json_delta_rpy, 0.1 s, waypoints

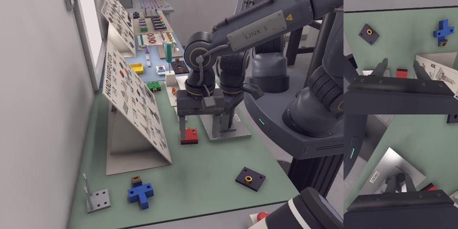R 327 104 818, 1 0 -100, 71 70 0, 23. L 458 244 907, 0 0 -100, 99 -12 0, 72. Base. Camera 587 753 1323, -10 -82 -56, -99 14 -4

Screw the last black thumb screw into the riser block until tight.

{"right": {"position": {"x": -1.2, "y": -0.1, "z": 1.1}, "rotation": {"roll": 0.4, "pitch": 0.1, "yaw": 0.0}, "grip": 0.28}, "left": {"position": {"x": -0.5, "y": 0.1, "z": 0.2}, "rotation": {"roll": -0.4, "pitch": 0.0, "yaw": 0.0}}, "base": {"forward": 0.8, "left": 0.3, "turn_left": 0.0}}
